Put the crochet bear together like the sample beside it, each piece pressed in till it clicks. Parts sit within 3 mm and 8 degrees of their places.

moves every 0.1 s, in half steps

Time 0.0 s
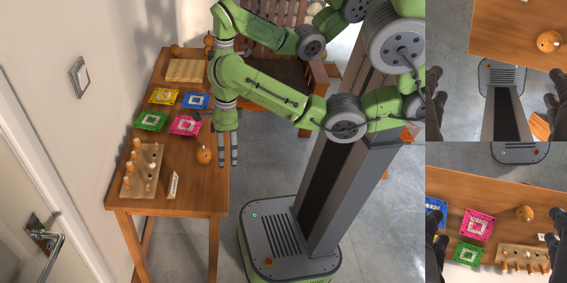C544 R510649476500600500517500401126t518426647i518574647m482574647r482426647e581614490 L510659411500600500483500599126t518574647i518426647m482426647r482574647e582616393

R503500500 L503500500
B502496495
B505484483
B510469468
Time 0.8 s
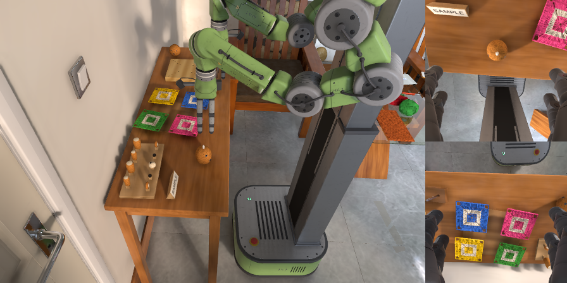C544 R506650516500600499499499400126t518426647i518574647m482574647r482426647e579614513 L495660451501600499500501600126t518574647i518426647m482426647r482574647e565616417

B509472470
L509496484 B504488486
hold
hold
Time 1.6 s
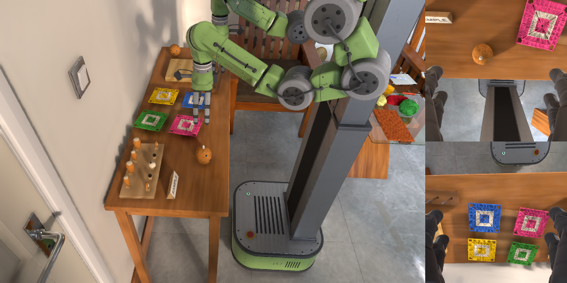C544 R507649522500600500496500400126t518426647i518574647m482574647r482426647e579614520 L493659458500600500504500600126t518574647i518426647m482426647r482574647e560616426

hold
hold
hold
hold
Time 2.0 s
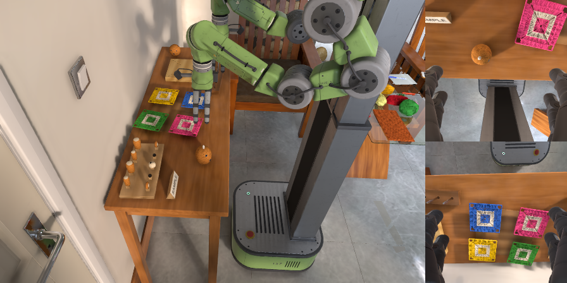C544 R507649522500600500496500400126t518426647i518574647m482574647r482426647e579614521 L493659459500600500504500600126t518574647i518426647m482426647r482574647e560616426

Rt500505500i500495500m500495500r500505500 L500500497500496500500t500494500i500506500m500506500r500494500
Rt500511500i500489500m500489500r500511500 L495500496500490500500t500489500i500511500m500511500r500489500
R500500503t500511500i500489500m500489500r500511500 L491500491499482502500t500489500i500512500m500512500r500488500
Rt500509499i500489499m500489499r500511499 L488500486500474503500t500491500i500511500m500511500r500489500
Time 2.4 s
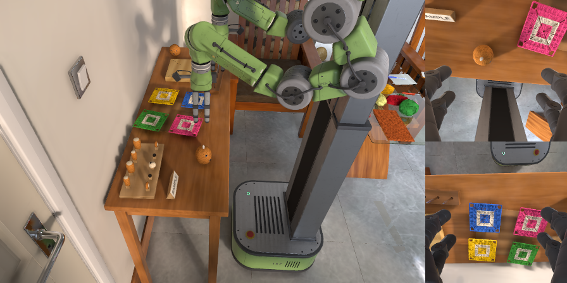C544 R507649522500600500496500400109t518437647i518562647m482562647r482438647e579614521 L492659457500600500495500600109t518563647i518438647m482438647r482562647e560617426

Rt500507500i500489500m500489500r500511500 L484502481500468503500t500494500i500511500m500511500r500489500
Rt500505500i500489500m500489500r500511500 L483502476500464503500t500495500i500511500m500511500r500489500
Rt500506500i500495500m500495500r500505500 L483502476499460504500t500495500i500511500m500511500r500489500
Rt500507500i500496500m500496500r500504500 L482502477499460504500t500493500i500511500m500511500r500489500
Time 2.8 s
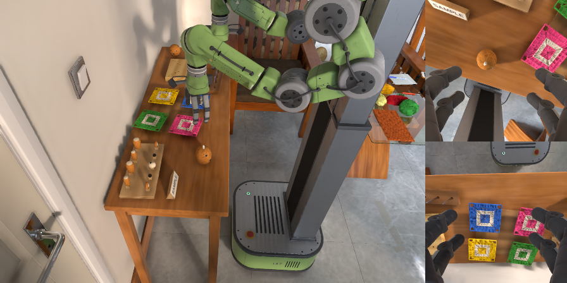C544 R507649522500600500496500400090t518445647i518552647m482552647r482448647e579614521 L488660452498600500468500595088t518555647i518451647m482451647r482549647e558619426

Rt500501501i500492500m500492500r500508500 L481502479499460504500t500492500i500511500m500511500r500489500
Rt500519500i500465495m500465495r500535495 L482500477500460503500t500491500i500511500m500511500r500488500
Rt500501500i500501500m500501500r500499500 L482502477500460503500t500491500i500512500m500512500r500488500
Rt500499499i500509500m500509500r500491500 L482502477499460504500t500491500i500512500m500512500r500488500
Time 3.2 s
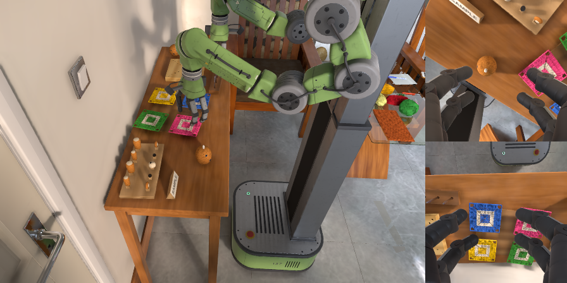C544 R507649522500600500496500400067t518454647i518537647m482537647r482463647e579614521 L483661448496600499443498582064t518544647i518465647m482465647r482535647e556621426

Rt500493499i500518501m500518501r500482501 L482502477499462504500t500492500i500512500m500512500r500488500
L482502477500462503500t500490500i500511500m500511500r500493500
L482502477500460503500t500488500i500506500m500506500r500494500
L482502477499460504500t500488500i500504500m500504500r500496500
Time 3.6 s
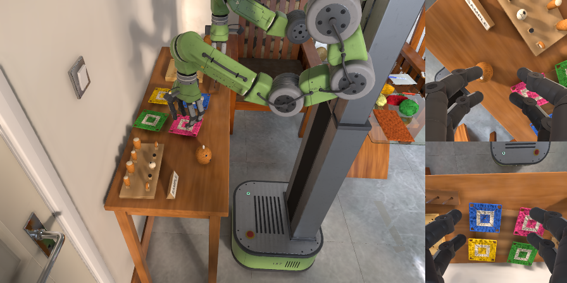C544 R507649522500600500496500400083t518450646i518549647m482549647r482451647e579614521 L479661443494600498422497562039t518531647i518476647m482476647r482525647e554623426

L482502477499460504500t500495499i500509498m500509498r500491498
L482502477500460503500t500480493i500530487m500530487r500469487
L482500477502460504500t500496500i500499500m500499500r500501500
L482500477501462506500r500509503
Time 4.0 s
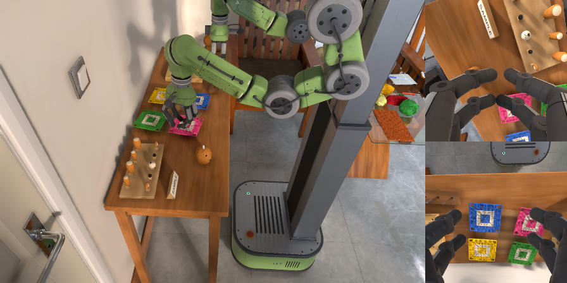C544 R507649522500600500496500400084t518450646i518550647m482550647r482450647e579614521 L475662438492600496407494537014t518519645i518489643m482489643r482512643e551625426

L482502477501462506500
L482502477502460504500
L482502477502460504500r500502500
L482502477502462504500
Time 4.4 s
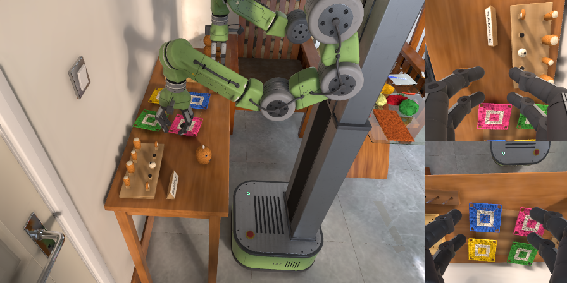C544 R507649522500600500496500400084t518450646i518550647m482550647r482450647e579614521 L470662434491599495401491510030t518523647i518477647m482477647r482523647e548627425

R502500494500496500500 L481500479503462507500
R501504486500492500500 L482500477503460507500
R498508472500484500500 L484502478504460505500
R496510460500476500500 L482502477504462505500
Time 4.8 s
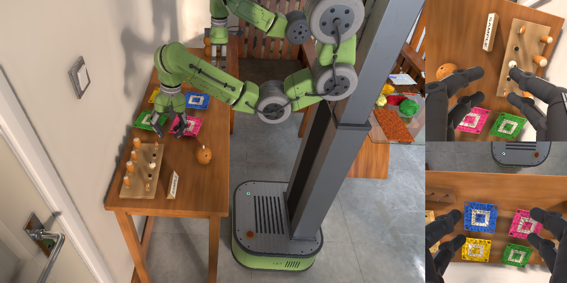C544 R507650519500600500502500400084t518450646i518550647m482550647r482450647e578615521 L467663430489599495402488485030t518523647i518477647m482477647r482523646e545628425

R495512449500468500500 L482502477504462505500
R493516441500464500500 L482502477501460506500
R491516437499462502500 L482500477501460506500
R491516437499462502500 L482500477504460505500
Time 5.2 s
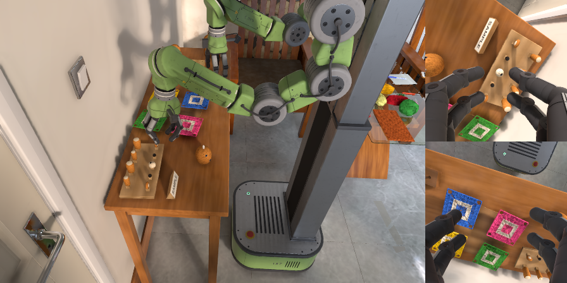C544 R504654506500600500529500404084t518450646i518550647m482550647r482450647e575617522 L462664424487599493412485454030t518523647i518477647m482477647r482523646e542630424

R493516438499462502500 L484502478504462505500
R494516437497462500500 L482502477504462505500
R493516438498462499500 L482500477504460505500
R491516437500462500500 L482500477505460506500
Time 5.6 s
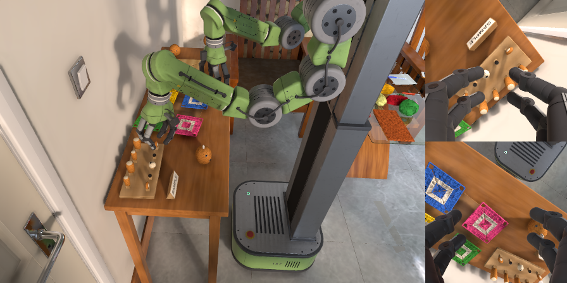C544 R502658493501600501554500416084t518450646i518550647m482550647r482450647e570620520 L458664420486599492430484431030t518523647i518477647m482477647r482523646e538631423

R491518437499462502500e475500487 L482502477504462508500
R493516438499464502500 L482502477503462507500
R493514438497464500500 L482502480504462505500
R493516438497462500500 L482500480505460506500
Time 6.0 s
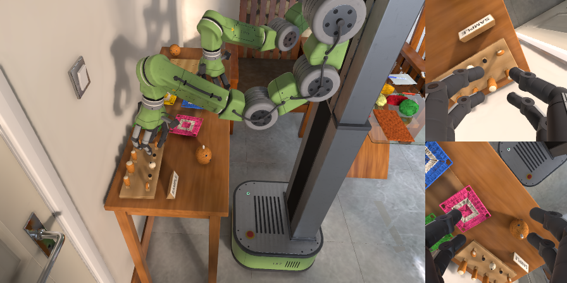C544 R500661479500600500575500434084t518450646i518550647m482550647r482450647e565620517 L453665415484598491452484414030t518523647i518477647m482477647r482523646e535632422

R493516438499462502500 L482500477507460507500
R493516438499462502500 L482500477507462507500
R492516440499462502500 L481502479505462506500
R492516440497462500500 L482502477505462506500
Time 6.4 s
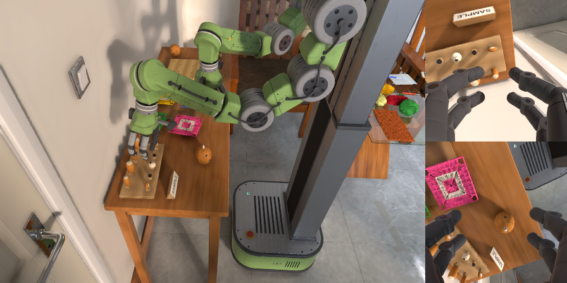C544 R498665466500600501590500457084t518450646i518550647m482550647r482450647e559621511 L449665410482598490479487403030t518523647i518477647m482477647r482523646e532632420

R493516438497462500500 L484502478505462506500
R493516438499462502500 L482500480506462509500
R493518438499462502500 L481500479506460509500
R493520441499464502500 L482500477505462506500
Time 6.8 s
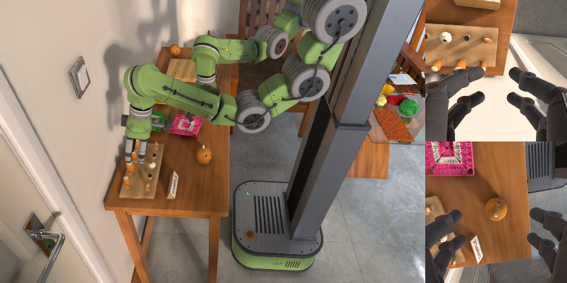C544 R496669453500600500599500483084t518450646i518550647m482550647r482450647e553622504 L444666405480597489508491401030t518523647i518477647m482477647r482523646e529633419

R494524447498468499500 L482500480505462506500
R494526457498474499500 L482500480505462506500
R498526476499484502500 L482504480507460507500
R502524494 L482508480507462507500
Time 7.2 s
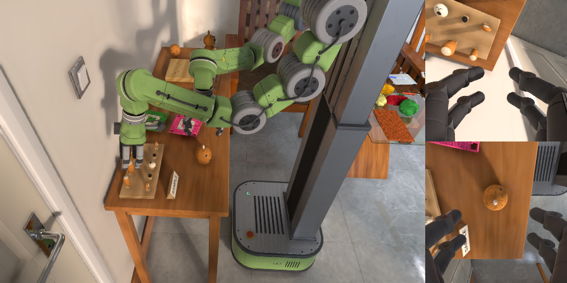C544 R494675445500600501600500499084t518450646i518550647m482550647r482450647e549622499 L440667401479597488535496407030t518523647i518477647m482477647r482523646e526632417

R503514502 L487518483505468506500
R502504504497500500500 L491528489504474505500
L495532494
L498528499500494503500
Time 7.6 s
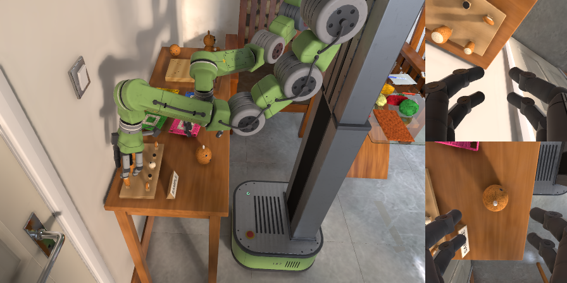C544 R494676446500600500600500499084t518450646i518550647m482550647r482450647e550623499 L438673398478597487549500413030t518523647i518477647m482477647r482523646e525633416

L502514501
hold
hold
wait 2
R502498504
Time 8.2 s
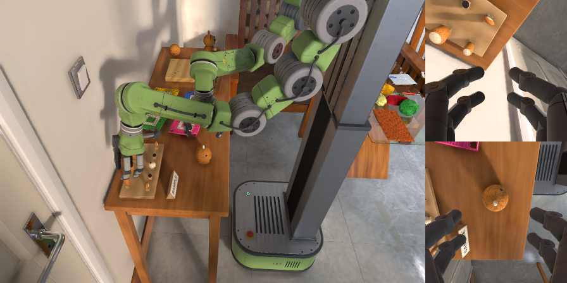C544 R494676446500600500600500499084t518450646i518550647m482550647r482450647e550623499 L438674398478597487550500413030t518523647i518477647m482477647r482523646e526633416

R504498505 L502496504
hold
hold
L503498502
R502498501
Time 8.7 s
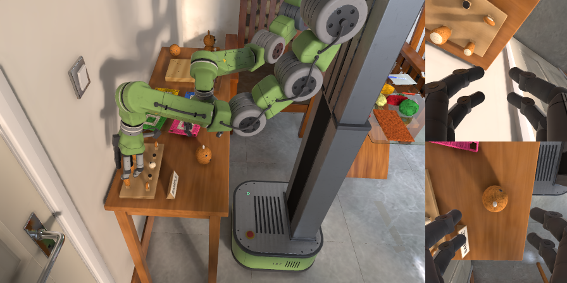C544 R495676446500600500600500499084t518450646i518550647m482550647r482450647e550623500 L438674399478597487550500413030t518523647i518477647m482477647r482523646e526633417

R502504501t500507500i500495500m500495500r500505500
R500514503500502500500
R501532506500504500500i500495500m500495500r500505500
R498552506500506500500t500501500i500496500m500496500r500504500
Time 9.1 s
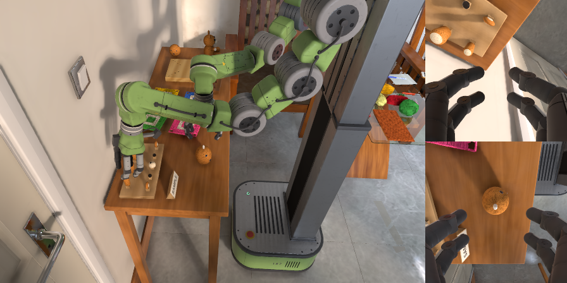C544 R494679446500600500600500498073t518456646i518545647m482545647r482455647e550625500 L438674399478597487550500413030t518523647i518477647m482477647r482523646e526633417

R498572506500506500500
R498584506500504500500t500503500i500495500m500495500r500505500
R501584506500504500500t500501500i500499500m500499500r500501500
R500572503
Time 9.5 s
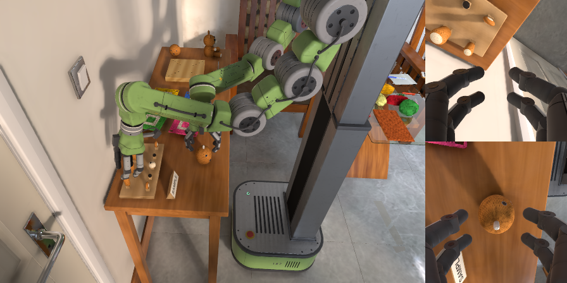C544 R494698447501600501600499494067t518458647i518541647m482541647r482459647e550630500 L438674399478597487550500413030t518523647i518477647m482477647r482523646e526633417

R502556501
R503538502i500501500m500501500r500499500
R503520502
hold
